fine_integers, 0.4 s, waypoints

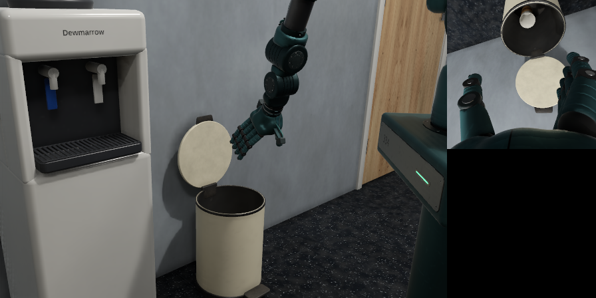R 374 -587 578, 22 -45 -87, 90 45 -1, 126, tips 0 -76 144, 35 74 146, 12 74 147, -12 74 147, -35 74 147. Camera 396 710 990, 6 -95 -31, -100 -7 2
37409,-58681,57794,14060,22765,-3858,12610,0,-7649,14399,3454,7391,14636,1151,7427,14690,-1151,7447,14683,-3455,7381,14669

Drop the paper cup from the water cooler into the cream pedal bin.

done
